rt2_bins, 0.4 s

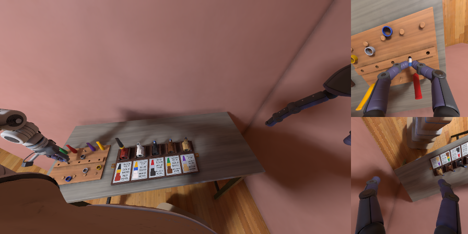R 345 -192 448, 0 0 -100, 0 100 0, 126, tips 0 -74 146, 0 74 147. L 145 665 65, 0 0 -100, -23 97 0, 3, tips 0 12 145, 0 -8 146. Base. Head 20 45. Camera 90 31 651, 66 24 -71, 34 -94 0

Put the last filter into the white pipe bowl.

0 128 128 128 128 128 128 0 128 128 128 128 128 128 136 96 159 128 128 128 255 128 128 128 128 128 128 128 128 128 128 128
